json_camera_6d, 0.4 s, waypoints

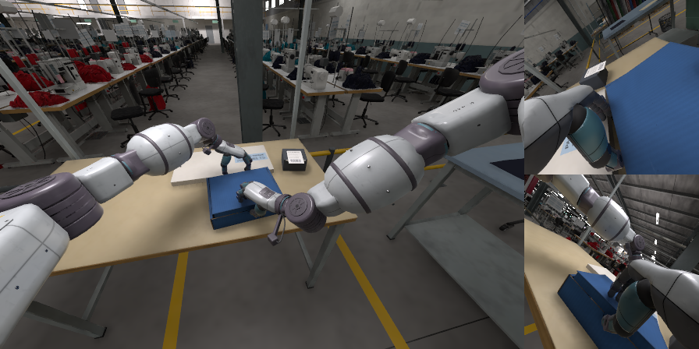R -51 111 633, -34 42 84, -60 -78 15, 40, tips 21 28 153, 30 88 155, 6 89 154. L -120 -13 833, 0 78 63, -93 23 -28, 80, tips 21 -8 153, 30 -108 155, 6 -108 154. Base. Camera 574, 0 -77 -63
{"right": {"position": [-0.051, 0.111, 0.633], "rotation": [-0.719, 0.455, -0.525, -0.604, -0.783, 0.149], "gripper": 0.040, "thumb": [0.021, 0.028, 0.153], "index": [0.030, 0.088, 0.155], "middle": [0.006, 0.089, 0.154]}, "left": {"position": [-0.120, -0.013, 0.833], "rotation": [0.367, 0.586, -0.722, -0.930, 0.234, -0.284], "gripper": 0.080, "thumb": [0.021, -0.008, 0.153], "index": [0.030, -0.108, 0.155], "middle": [0.006, -0.108, 0.154]}, "base": [0.000, 0.000, 0.000]}

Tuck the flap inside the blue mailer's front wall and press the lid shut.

{"right": {"position": [-0.051, 0.120, 0.641], "rotation": [-0.718, 0.451, -0.531, -0.600, -0.788, 0.142], "gripper": 0.040, "thumb": [0.021, 0.028, 0.153], "index": [0.030, 0.088, 0.155], "middle": [0.006, 0.088, 0.154]}, "left": {"position": [-0.120, -0.013, 0.833], "rotation": [0.366, 0.587, -0.722, -0.931, 0.233, -0.283], "gripper": 0.079, "thumb": [0.021, -0.009, 0.153], "index": [0.030, -0.108, 0.154], "middle": [0.006, -0.108, 0.154]}, "base": [0.001, 0.000, 0.000]}
